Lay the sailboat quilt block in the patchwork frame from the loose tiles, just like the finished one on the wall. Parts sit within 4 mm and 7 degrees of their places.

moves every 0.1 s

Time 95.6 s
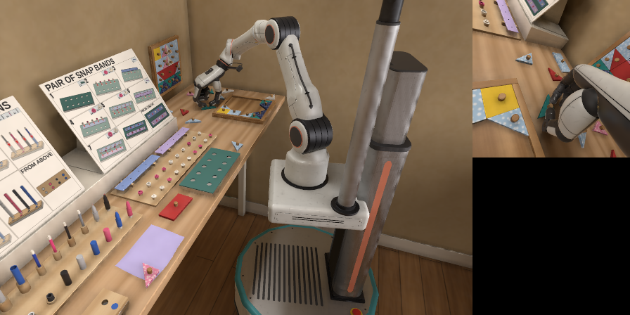C532 R466658606498600501406498467000t524550654i526582656m509561605r486557594l470555584e539560540

Ri500495500
Ri500499500
Rt501502500m500501499r500500498l500500499
R501500499m500501497r500500496l500501497
R501495499i500499500m500500496r500500496
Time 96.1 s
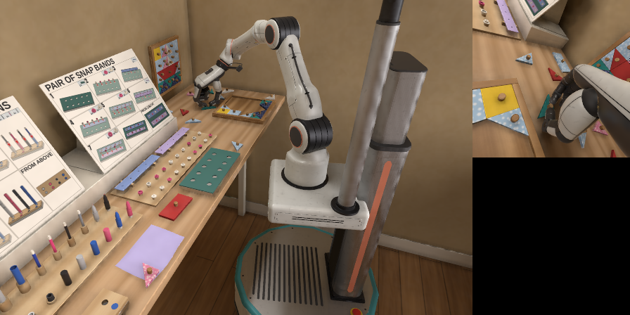C532 R466658606498600501406499467000t524550654i526580656m509562604r486557593l470556584e539560540

R501487499m500500496r500501496l501501497
R503478498
R507474497
R516476495500499500500t500502499m500500498l500500499
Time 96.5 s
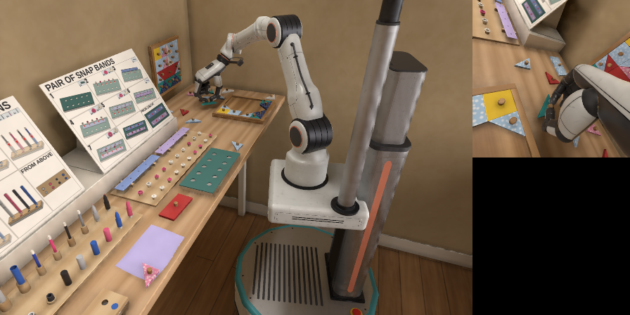C532 R467651605498600501406499467000t525550654i526580657m509562600r486558588l470557580e541557538

R525480493500498500500
R534487490500498500500
R542495487499498500500
R546500486499498499500
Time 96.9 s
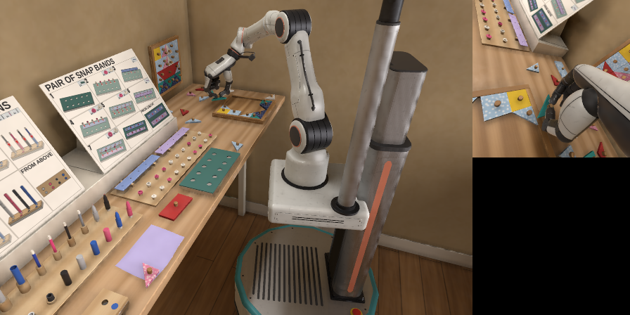C532 R481645602497600502407498464000t524550654i526580657m509562598r486558588l470557579e548552531

R548500485499497499500
R548500485499497499500
R549501485499497499500
R548500486499497499500
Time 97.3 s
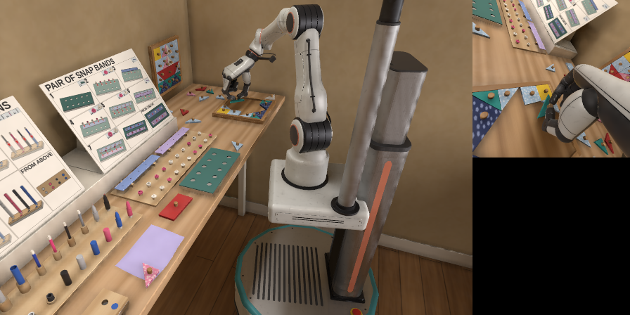C532 R502645595496600502408498461000t524550654i526580657m509562598r486558588l470557579e555548524

R547500487499497498500
R542500488498498498500
R535502489498498498500
R525508492
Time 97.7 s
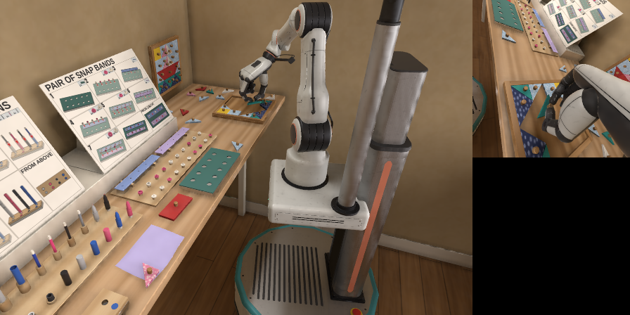C532 R520645590497600502409498458000t524550654i526580657m509562598r486558588l470557579e560546519

R516514495
R507516497499499499500
R502513498
R500507499
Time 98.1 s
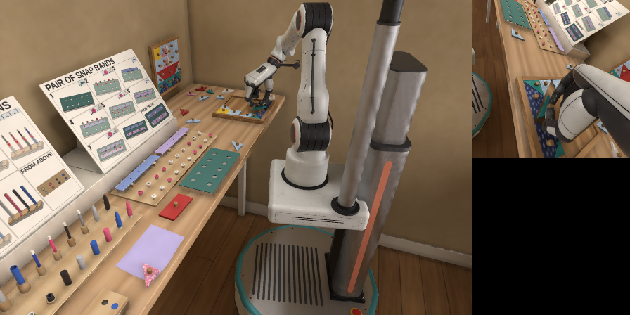C532 R525652589497600501410498457000t524550654i526580657m509562598r486558588l470557579e561546521

hold
hold
hold
hold
R500501500500499500500
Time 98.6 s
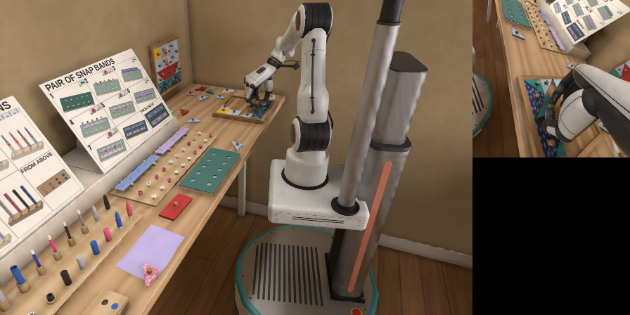C532 R525652589498600501410498457000t524550654i526580657m509562598r486558588l470557579e561546521

R500502500500498500500
R500504500
R500505499
R502505498
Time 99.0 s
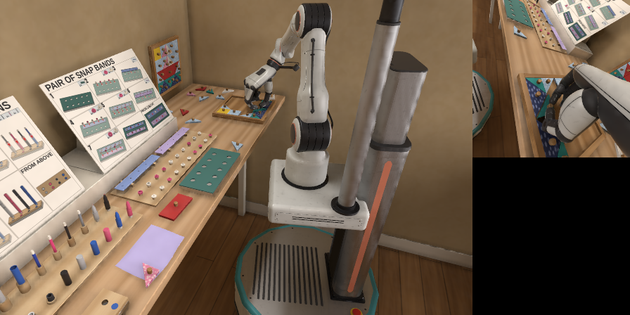C532 R525654589498600500411498455000t524550654i526580657m509562598r486558588l470557579e560547522

R504503497
R503501498
R501501499
hold
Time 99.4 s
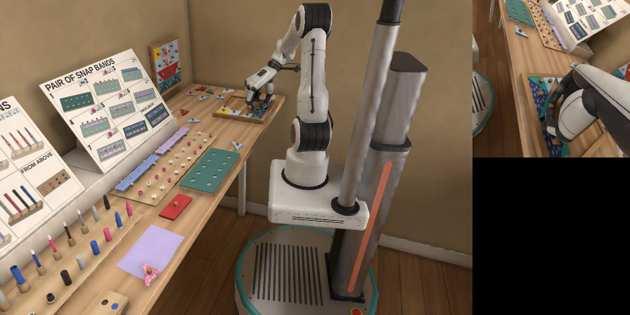C532 R526655589498600501410498456000t524551654i526580657m509562598r486558588l470557579e561547522

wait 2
Rt500501500
Rt501500500i500499500
Rt500499500i500501500
Rt500498500i500502500
Rt500497500i500503500
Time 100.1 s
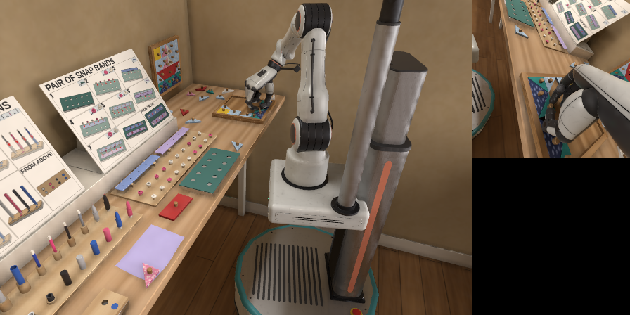C532 R526655589498600500410498455001t524550654i526581657m509562598r486558588l470557579e561547522

hold
Rt500499500i499502500
Ri499502500
R500497499
R499491499
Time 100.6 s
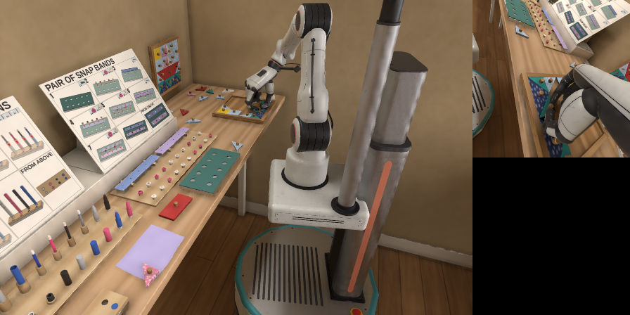C532 R526655589498600500410498455005t524547654i525585657m509562598r486558588l470557579e561547522

R497485502500502500500i500501500m500500503r500499502l500499502
R493480506500505500500r500500503l500500502
R487482514500511500500m499499505l500499503
R479488524500518500500m499500503r499500503
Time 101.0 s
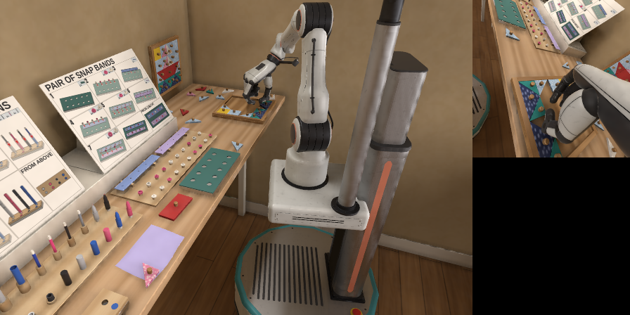C532 R523648592498600501407498463005t524547654i525586657m509562602r486558591l469556582e561546520

R472494534500525500500m500500503l500500502
R467497542501530500500m500501502r500499502l501500502
R464498546502533500500
R462499545502534501500m500500501r500500501
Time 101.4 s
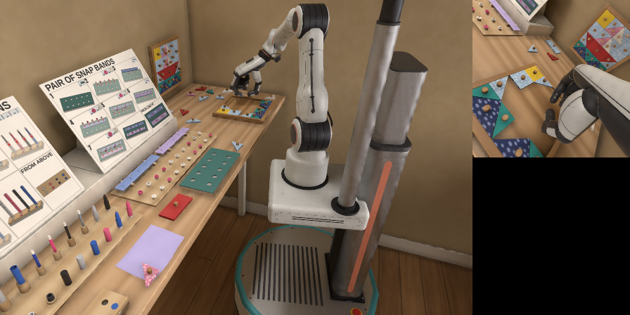C532 R507646610500600499400500505005t524547654i525586657m509562604r486557593l470556584e558547524

R461499544503534501500m500500501
R463499541504533501500
R467498538504530501500
R471500533504527501500
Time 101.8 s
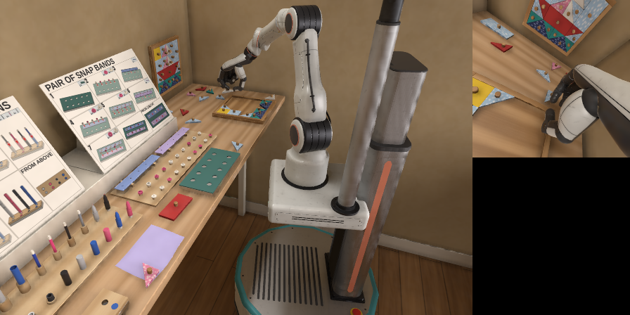C532 R490646630500600498414501551005t524547654i525586657m509562605r486557594l470556585e553549527

R474500530504524501500
R475500528504523500500
R476498526503521500500
R477498524503519500500
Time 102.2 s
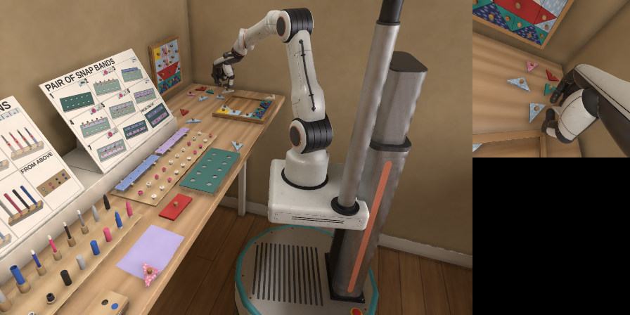C532 R479647644501600499436501577005t524547654i525586657m509562605r486557594l470556585e547552531

R478498524503519500500
R478499524503519500500
R478500523502519500500
R481503520502516500500
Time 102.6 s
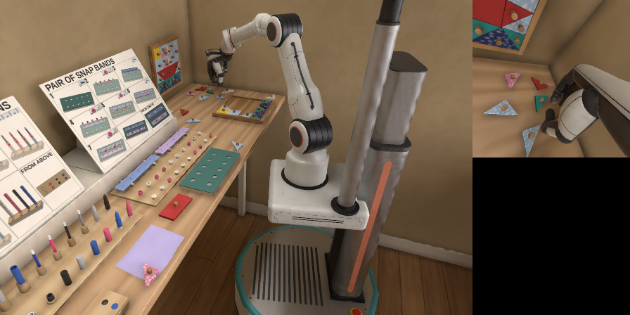C532 R470646654500600500457500591005t524547654i525586657m509562605r486557594l470556585e539557537

R487506515502512499500
R494506508502507499500
R497503503
hold
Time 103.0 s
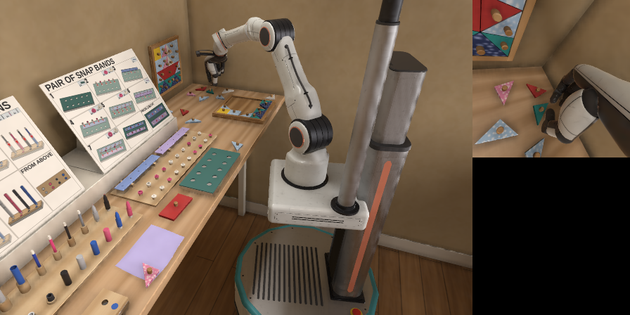C532 R465649661501600501472499596005t524547654i525586657m509562605r486557594l470556585e535561540

hold
hold
hold
hold
R502499498
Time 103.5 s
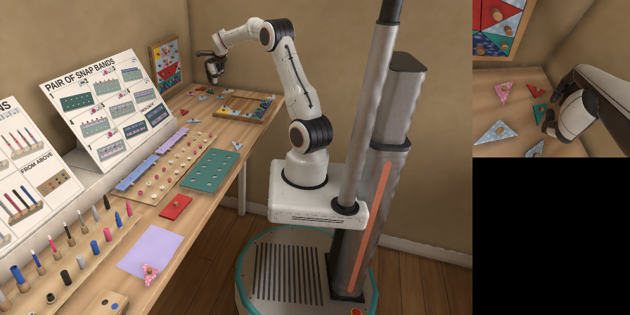C532 R465649661501600502472499596005t524547654i525586657m509562605r486557594l470556585e535561540

hold
R502498499
hold
hold
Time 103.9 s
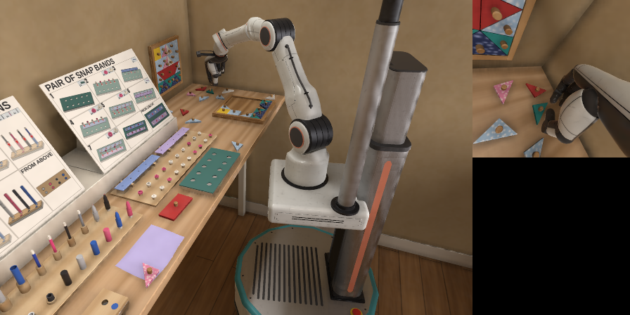C532 R466649661501600502472499596005t524547654i525586657m509562605r486557594l470556585e535561540

R498506498500502500500
R495514498500503500500
R494518499500504500500
R495517499
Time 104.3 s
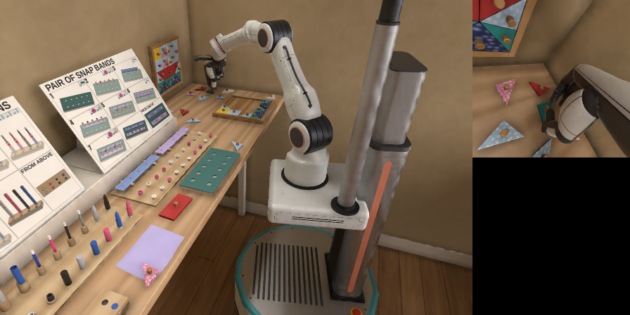C532 R464655661501600501476499597005t524547654i525586657m509562605r486557594l470556585e533563541

R497512498501502500500
R499508498
hold
R501501499
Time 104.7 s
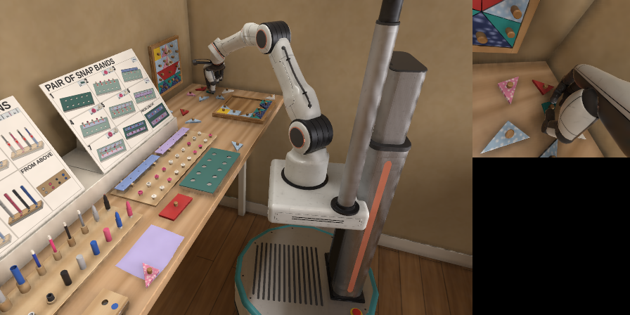C532 R463658661501600502478498597005t524548654i525586656m509562605r486557594l470556585e532564542

hold
Rt500500501
Rt500502501i500497500
Rt500504500i500495500
Rt500504500
Rt500504500i500495500
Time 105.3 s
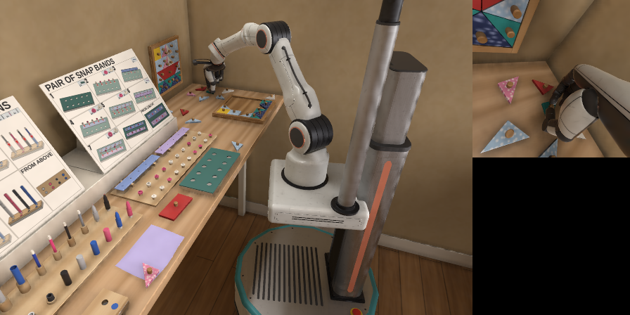C532 R463658661501600502478498597000t524551655i526581657m509562605r486557594l470556585e532563542

Rt500498500i500495500
Rt500499500i500499500
Rt500501499i500500499m500500497r500500497l500500498
R501499499t500504499i500499499m500500496r500500496l500500497
R501493499m500500496r500500496l500500496
R501486498m500500496r500501497l500501497
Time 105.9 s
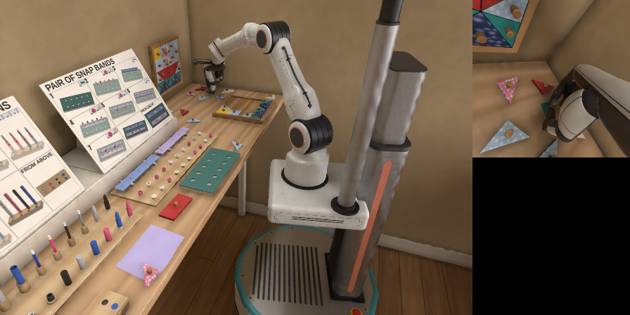C532 R463658661501600502478499597000t524551654i526581657m509562601r486557590l470556581e532563542

R503477497
R506473494500499500500
R514474487500498500500
R522480478500498500500
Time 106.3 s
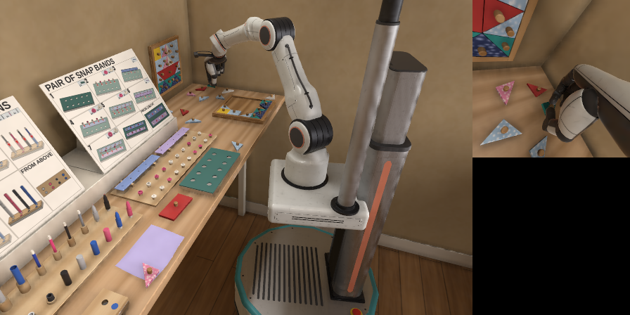C532 R466648658501600502476498597000t524551654i526581657m509562599r486558588l469557580e536559537

R532488470500497500500
R539495464499496500500
R543499460499496500500
R543499457499496500500
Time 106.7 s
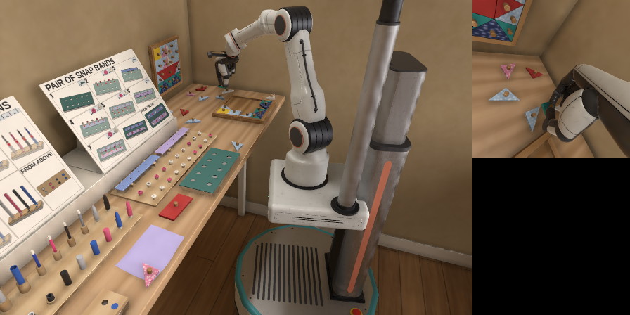C532 R482645643501600503471497596000t524551654i526581657m509562599r486558588l469557580e547548522

R543499457498496500500
R542498458498496499500
R543498458498496499500
R543498457498495499500
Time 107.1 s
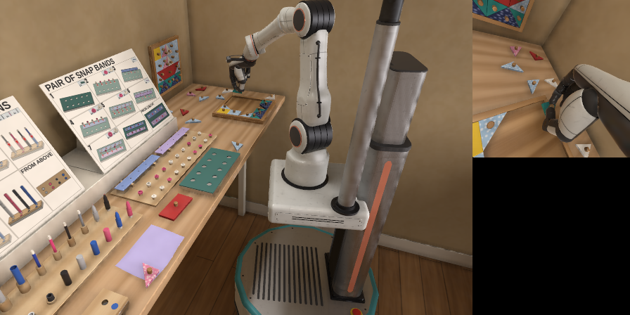C532 R500644625500600503466497594000t524551654i526581657m509562599r486558588l469557580e558542503

R543499458498495499500
R542500459499496499500
R536501464498497499500
R530504469498497499500
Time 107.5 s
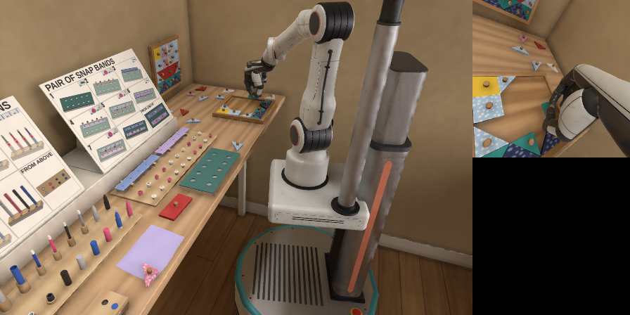C532 R516644609500600504461496592000t524551654i526581657m509562599r486558588l469557580e564542483

R522510479498497499500
R515516486
R506516494
R501513499
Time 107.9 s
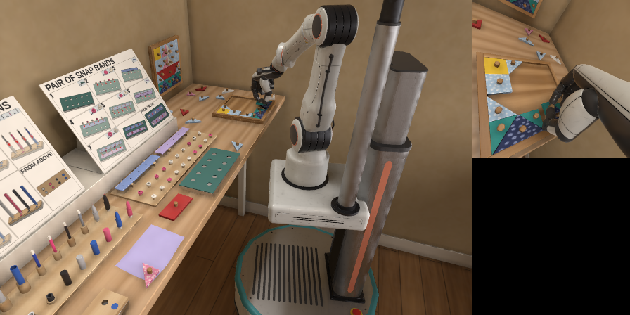C532 R524649600500600503458498591000t524551654i526581657m509562599r486558588l469557580e565542478

R500507500
R500502500
hold
hold
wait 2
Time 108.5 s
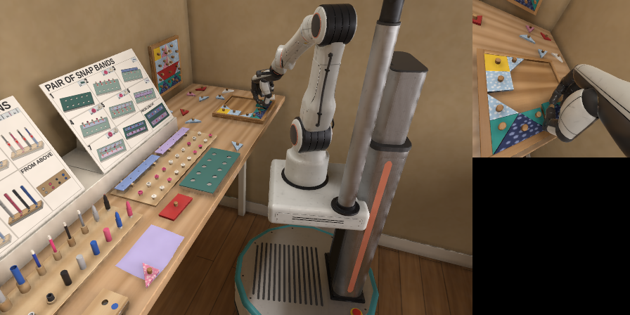C532 R524652600501600502458499591000t524551654i526581657m509562599r486558588l469557580e564542480

R499500501
Rt501501500r500500499l501500499
hold
hold
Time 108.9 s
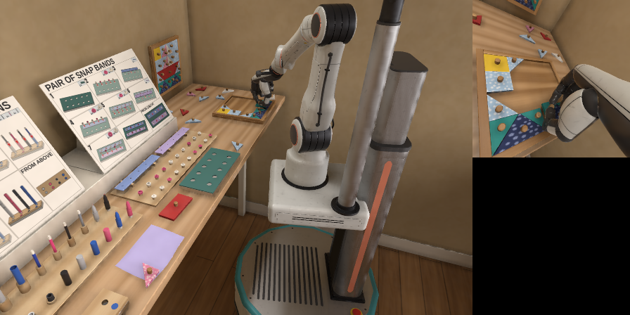C532 R524652601501600502458499591000t524551655i526581657m509562599r486558588l470557579e564542480

R499501501
R498504503
R498506502500499500500
R500506499
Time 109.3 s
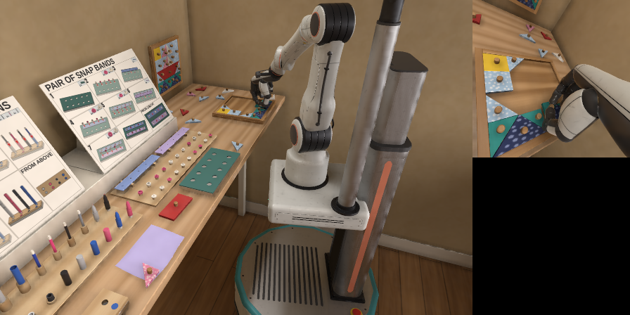C532 R523653602501600502457499590000t525551655i526581657m509562599r486558587l470557579e564542482

R504504496
R507502494
R505501496
R502501499
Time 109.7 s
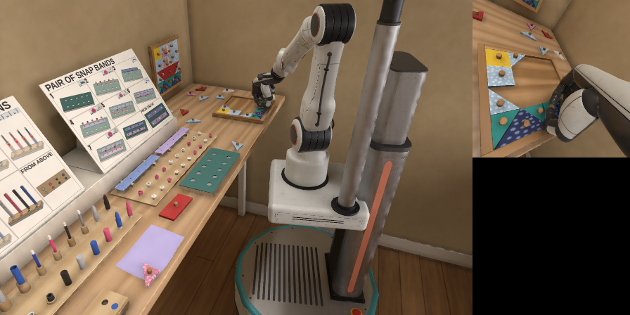C532 R525655600501600502457498590000t525551655i526581657m509562599r486558587l470557579e564542481

hold
hold
hold
Ri500499500
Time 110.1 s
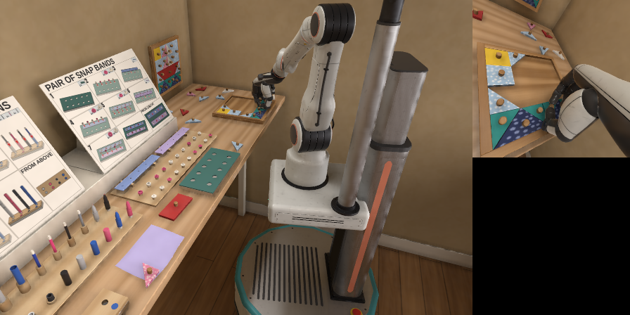C532 R525655600501600502457499590000t525551655i526581657m509562599r486558587l470557579e564542481

Rt500500499i500499500
Rt500499500i500501500
Rt500498500i500502500
Rt500497500i500503499
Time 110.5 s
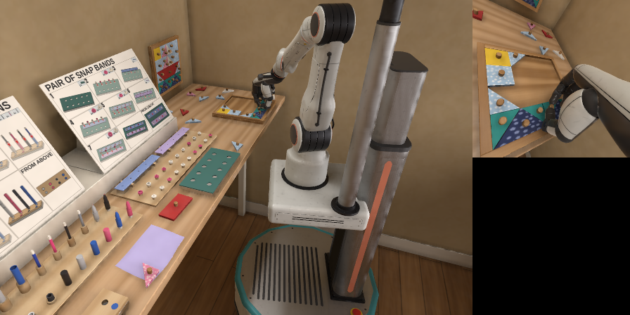C532 R525655600501600502457499590001t524550655i526582657m509562599r486558587l470557579e564542481

Rt500497500i499503500
Rt500499500i499503500m500500502r500500502l500499502
Rm500500503r500500503
R500497500m500500503l500499503
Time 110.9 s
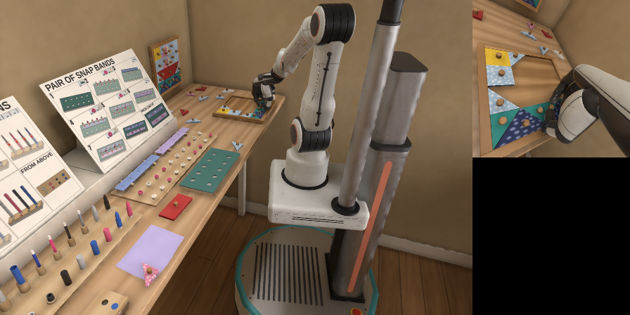C532 R525655600501600502457499590005t524548655i525586657m509562600r486557589l469556581e564542481

R500492500m500500503r500500503l500500502
R496486500m499500503r500500503l501500503
R488481499m499500503
R476482498500499500500r500500502
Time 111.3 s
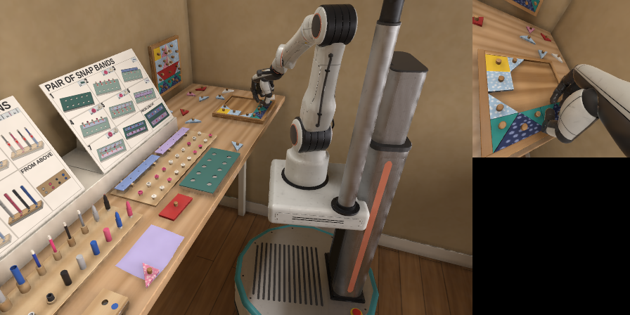C532 R523650600501600502457499590005t524548655i525586657m509561604r486558593l470556584e565542479

R462488498500498500500
R449496497500498500500
R438499497500497500500
R432500498500497501500
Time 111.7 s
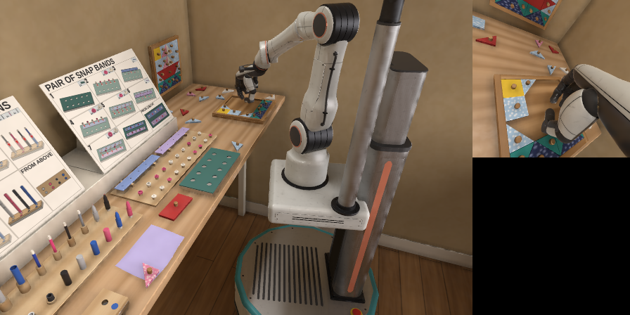C532 R503646599502600502454499589005t524548655i525586657m509561605r486557594l470556584e566542484

R431500498500497501500
R430500498500497502500
R430501497500497502500
R433502496500497502500
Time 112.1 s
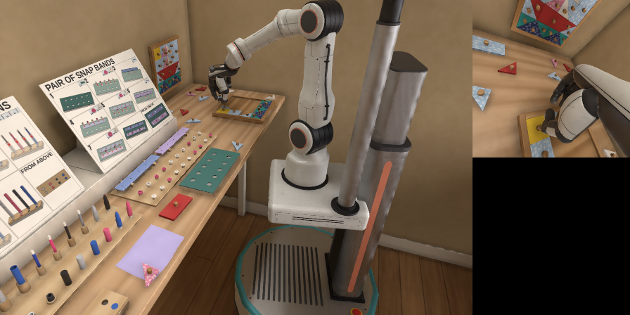C532 R473647598502600501451500587005t524548655i525586657m509561605r486557594l470556584e558541497

R434502496501496502500
R439502496
R446501497500498502500
R460502499500498502500
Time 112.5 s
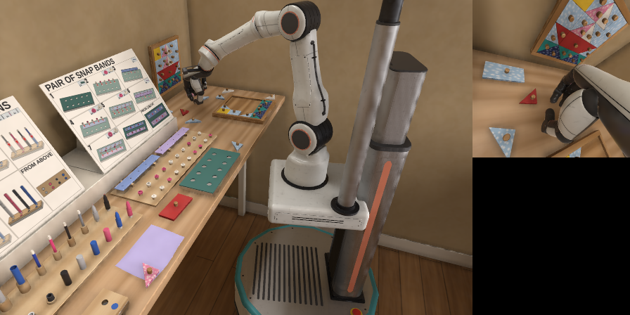C532 R449648597502600502448499585005t524548655i525586657m509561605r486557594l470556584e545544507

R475505501
R488505501
hold
hold
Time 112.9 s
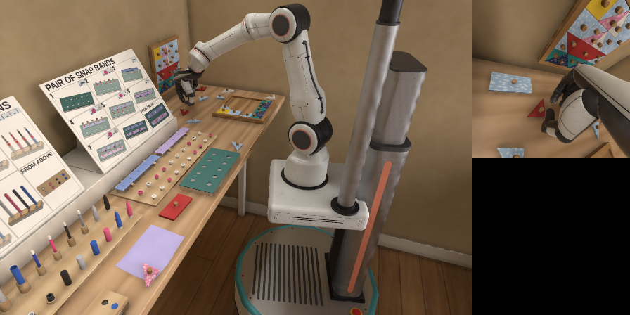C532 R439649597501600502446499584005t524548655i525586657m509561605r486557594l470556584e540546510

hold
hold
R501500499500499500500
R501501499
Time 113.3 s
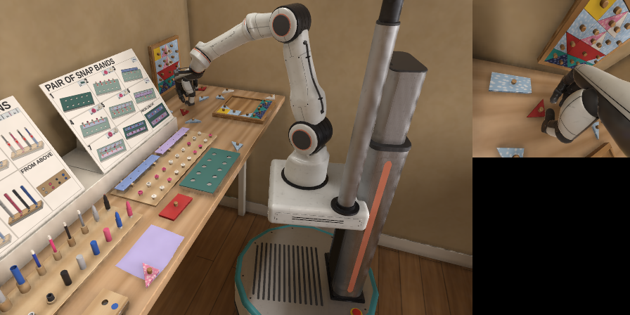C532 R439649597500600502446499584005t524548655i525586657m509561605r486557594l470556584e541546510

R499507499
R497514498
R497517497
R498516497
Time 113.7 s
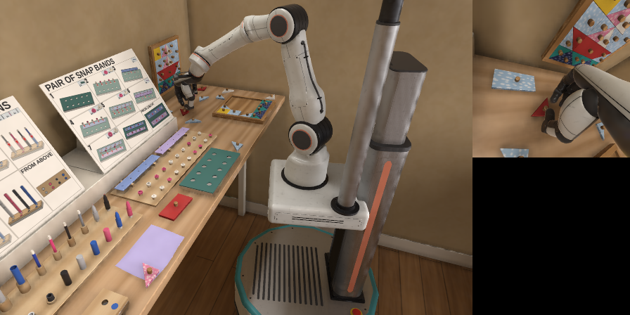C532 R438654596501600502446499584005t524548655i525586657m509561605r486557594l470556584e539547511

R499512499
R500508500
hold
R501501499i500499500
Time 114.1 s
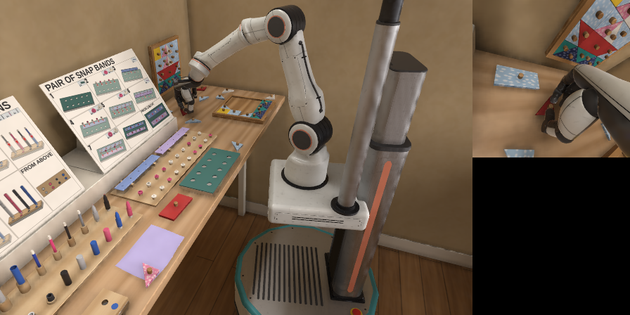C532 R437658596500600502446499584005t524548654i525586657m509561605r486557594l470556584e537547512

hold
hold
Rt500504500i501495500
hold
Rt500504500i500495500
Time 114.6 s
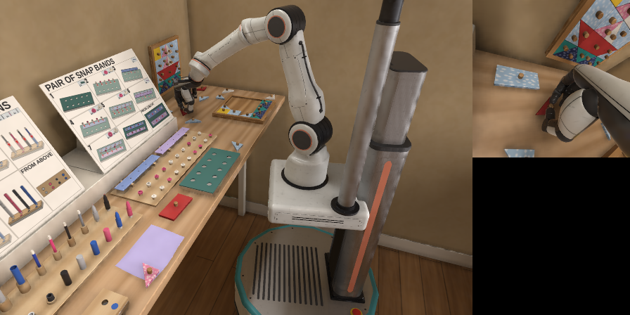C532 R437658596500600502446498584000t524551654i526582657m508561605r486557594l470556584e537547512

Rt500498500i500495500
Ri500495500
Rt500500499i500499499r500500499
Rt500503499m500501497r499500497l500500498
R502498499t500504499i500499499m500500496r499500496l500500497
R502491499i500499500m500500496r500500496l500500496
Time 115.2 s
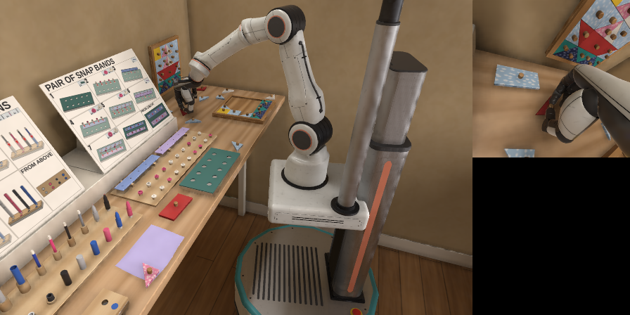C532 R437658596500600502446499584000t524550654i526580656m509562602r486557591l470556582e537547512

R503482500500499500500m500500497r500501497l500501497
R505474500500498500500r500501498
R509474499500494500500
R515479498499489500500
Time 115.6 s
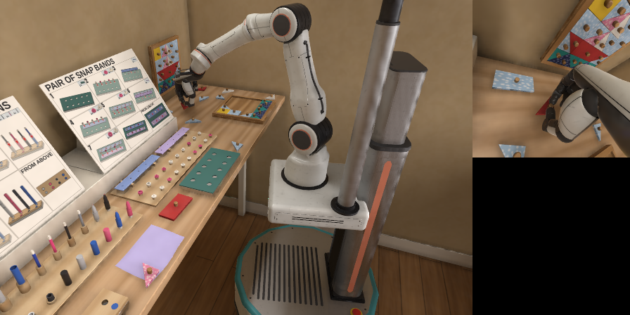C532 R439649596500600502442498581000t524551654i526581657m509562599r486558588l469557580e542545509

R519485497498487499500
R520490497498486499500
R521496496499485500500
R523499497499484500500
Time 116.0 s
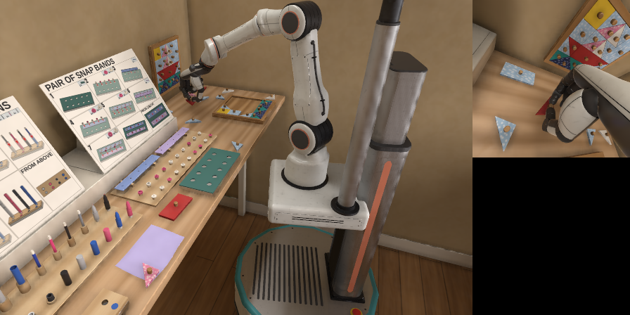C532 R448645594501600501426500567000t524551654i526581657m509562599r486558588l469557579e548544506

R523499497498485499500
R524499496498484499500
R527500496498481499500
R528500496498480499500
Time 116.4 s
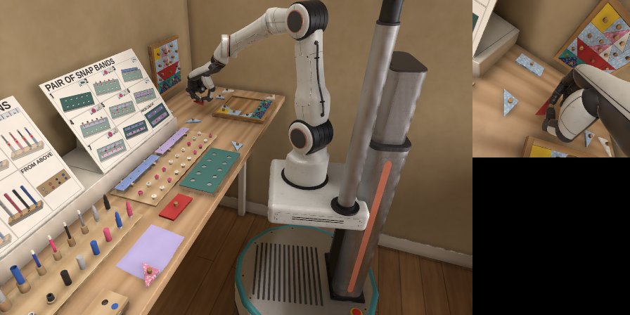C532 R459645591502600501411502547000t524551654i526581657m509562599r486558588l469557579e552543506

R531500496498478499500
R536500495498475498500
R542500495498471498500
R544500493497469497500
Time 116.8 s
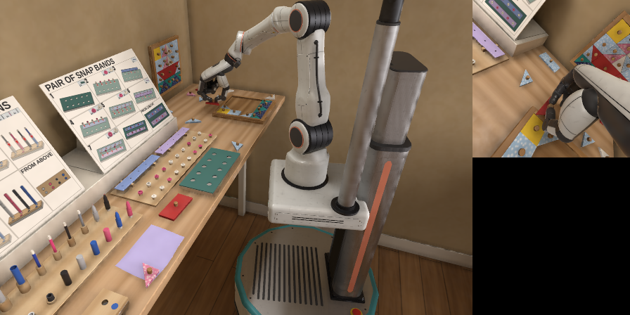C532 R475645588503600502401503510000t524551654i526581657m509562599r486558588l469557579e554543508

R546500492497467496500
R548502491498466496500
R547502491498467496500
R541502491498470495500
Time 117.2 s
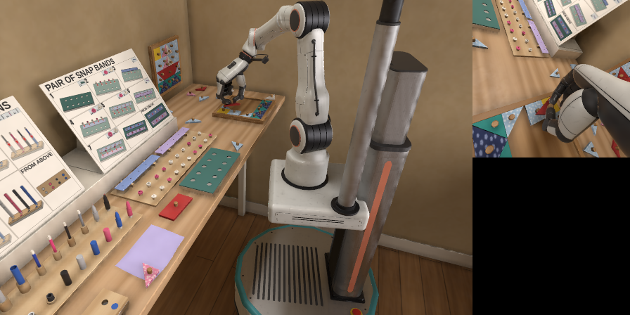C532 R497645584505600505408506462000t524551654i526581657m509562599r486558588l469557579e555544513

R534502493498475495500
R525507495498482496500
R516513496498489497500
R508515497498495497500
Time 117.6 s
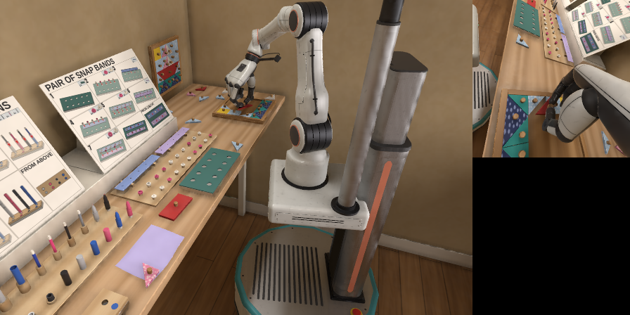C532 R510648582506600506422509438000t524551654i526581657m509562599r486558588l469557579e555545517

R503513498
R501508499
hold
hold
